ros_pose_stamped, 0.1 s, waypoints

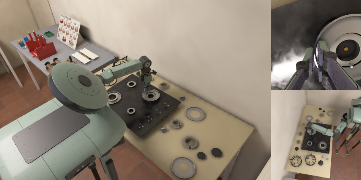R 727 247 903, 0 1 -100, -26 -97 -1, 6. Base. Camera -92 -636 1972, 47 58 -66, 73 -68 -8
pose: {position: {x: 0.7268, y: 0.2471, z: 0.9034}, orientation: {x: -0.991, y: 0.131, z: 0.001, w: 0.004}}
gripper: {position: 0.0058}
base: {forward: 0.0000, left: 0.0000, turn_left: 0.000}

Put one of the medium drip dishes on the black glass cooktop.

pose: {position: {x: 0.7266, y: 0.2477, z: 0.8933}, orientation: {x: -0.991, y: 0.133, z: -0.001, w: 0.006}}
gripper: {position: 0.0000}
base: {forward: -0.0002, left: 0.0002, turn_left: 0.000}
